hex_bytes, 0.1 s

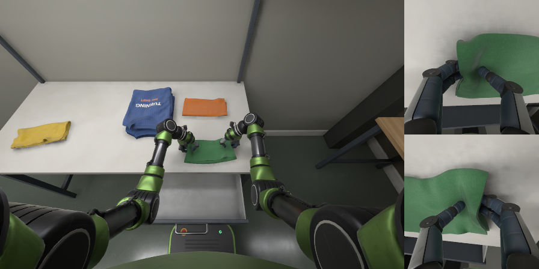R 152 843 462, -10 99 -1, 99 10 11, 20, tips 0 -21 145, 12 15 147, -12 18 146. L -71 843 440, 11 99 0, 99 -11 2, 22, tips 0 21 145, 12 -17 147, -12 -19 147. Base. Head 0 57. Camera 1664, 0 84 54, 100 0 0

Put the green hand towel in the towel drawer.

8017E7802800800800E558008008008007EF8018007F380180D8107FD800800800E718007E680580080C80280080C801800800800800800
